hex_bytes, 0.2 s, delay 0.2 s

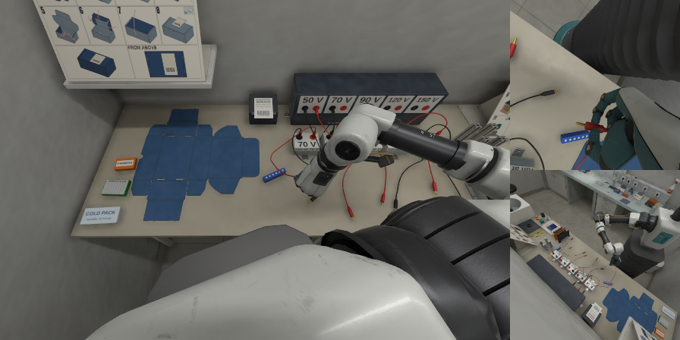R 149 539 285, -12 78 61, -25 57 -78, 0, tips 17 36 106, 22 56 107, 6 45 61, -10 44 55, -22 42 50. Base. Head -20 60. Camera 714, 0 87 49, 100 0 0

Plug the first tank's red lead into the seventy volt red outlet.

9376D28838566A93E4FFF800800800800800800800800800800800800800800800800800800800800
